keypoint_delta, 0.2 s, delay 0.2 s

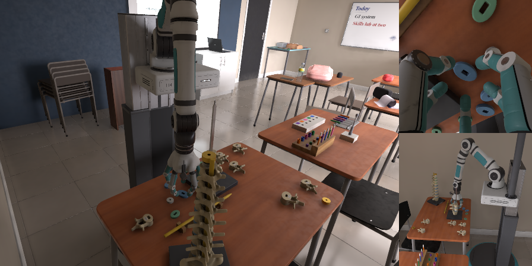R -29 534 653, 0 100 0, -62 0 78, 58, tips 0 -37 147, 35 -11 147, 22 30 147, -22 30 147, -35 -11 147. Base. Camera 574, 2 44 90, 100 -5 0

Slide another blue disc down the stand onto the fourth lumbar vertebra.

R499525500503500497498500504t500500500i500500500m500500500r500500500l500500500 B500500500
